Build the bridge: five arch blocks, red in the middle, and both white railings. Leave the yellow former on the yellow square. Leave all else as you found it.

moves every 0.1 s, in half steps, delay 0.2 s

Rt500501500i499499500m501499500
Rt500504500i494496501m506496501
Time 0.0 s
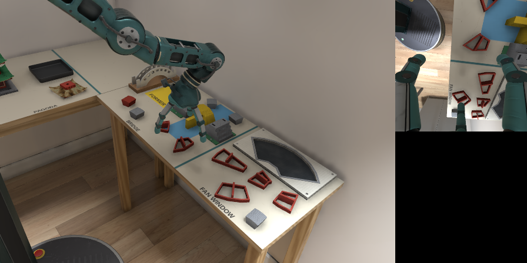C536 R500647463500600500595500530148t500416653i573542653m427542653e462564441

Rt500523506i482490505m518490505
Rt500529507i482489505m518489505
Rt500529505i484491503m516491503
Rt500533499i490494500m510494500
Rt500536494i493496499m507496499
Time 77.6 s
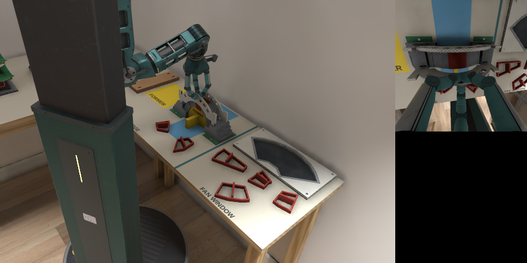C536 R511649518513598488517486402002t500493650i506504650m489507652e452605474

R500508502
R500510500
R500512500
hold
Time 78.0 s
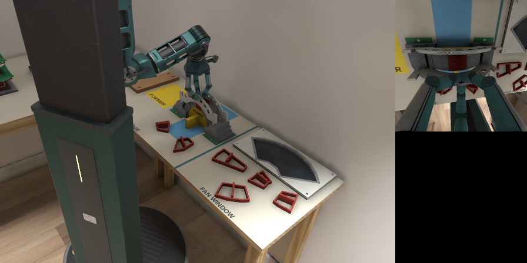C536 R512650518513598488517486402002t500493650i506504650m489507652e452605474

hold
R500500500
hold
hold
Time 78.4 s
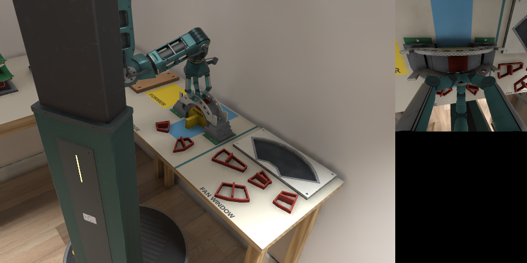C536 R512652518513598488517486402002t500493650i506504650m489507652e452605474

R500502500
R500506500
R502510504496500504500
R506508506493500509500
R506504506
hold
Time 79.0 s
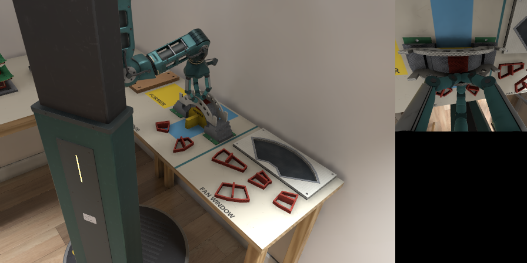C536 R512653518512598487517485402002t500493650i506504650m488507652e453605475

hold
hold
Rt500511493i484491488m520488486
Rt500498498i498499496m507496494
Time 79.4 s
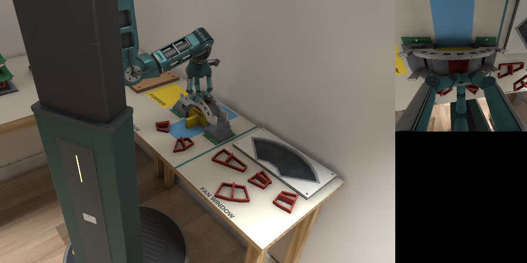C536 R513653519509598485517483403002t500493650i506504650m489507652e455605476

R500500500t500483501i513508501m492505499
R500498500t500479503i519511503m487508501
R500482500t500480503i520512504m485509502
R504466498502500496500t500491501i511506502m491505502
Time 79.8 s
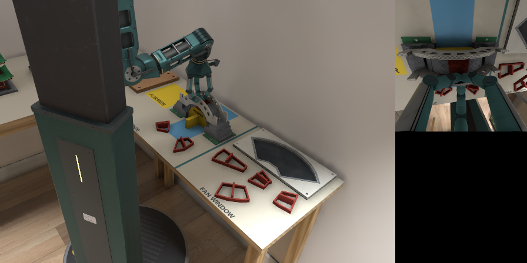C536 R512653519509598485517483403008t500488650i508505649m487507650e455605476

R529458488507498483500t500498500i504502501m497502501
R556462476514498469500
R578470466521496458500i499500500
R588478464523496452500
